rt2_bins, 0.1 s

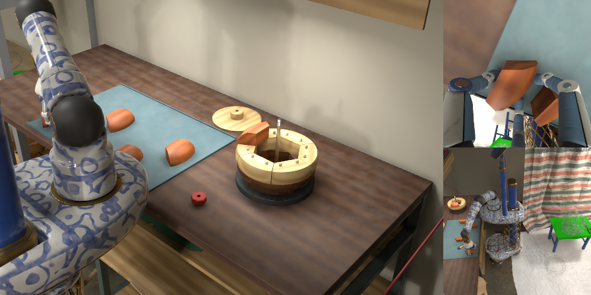R 313 525 24, 0 -1 -100, 2 -100 1, 58, tips 0 -42 146, 28 21 145, -28 21 145. Base. Camera -484 -912 918, 63 56 -54, 67 -74 1

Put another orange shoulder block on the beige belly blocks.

0 128 128 130 128 128 128 178 128 128 128 129 128 128 128 128 128 128 128 128
